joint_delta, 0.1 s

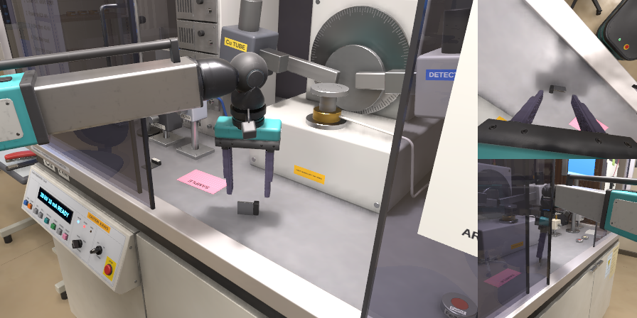R joints 28 94 227 7 -90 -59, 741 -327 64, 12 8 -99, -52 85 0, 72. Torso joints 610. Camera 158 -796 486, 69 59 -42, 65 -76 0

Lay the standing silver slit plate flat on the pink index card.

R497500501495499502500
